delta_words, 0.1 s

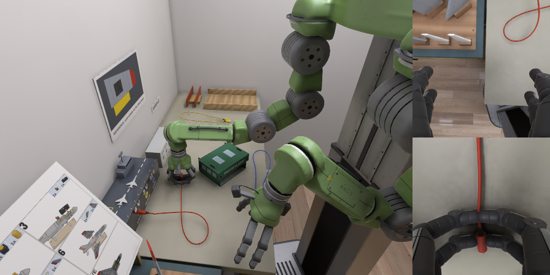R -123 731 737, 0 100 0, -100 0 -6, 0, tips 18 -7 130, 18 3 129, -18 11 129, -18 -12 130. L 86 545 365, -35 94 0, 14 5 99, 126, tips 18 74 147, 18 -74 147, -18 -74 147, -18 74 147. Base. Camera 732, -1 57 82, 100 3 0

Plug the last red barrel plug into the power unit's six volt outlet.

R left 2 up 21 away 2 ccw 2 open 1t500515488i500477481m500477484r500524483 L right 0 tipaway 0 B500500500
